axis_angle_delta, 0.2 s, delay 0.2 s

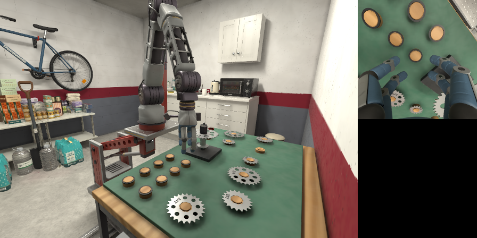R 656 -158 99, 1 0 -100, -69 72 0, 59, tips 18 -42 147, 18 33 147, -18 30 147, -18 -30 147. Camera 994 -657 359, -59 77 -24, 80 61 1

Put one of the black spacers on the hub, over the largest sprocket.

position: 0.0 -0.3 -3.0; rotation: -0.34 0.03 0.94 1.3; gripper: 3.7; thumb: 0.0 1.5 -0.1; index: 0.0 -1.1 -0.2; middle: 0.0 -0.9 -0.2; ring: 0.0 0.9 -0.2
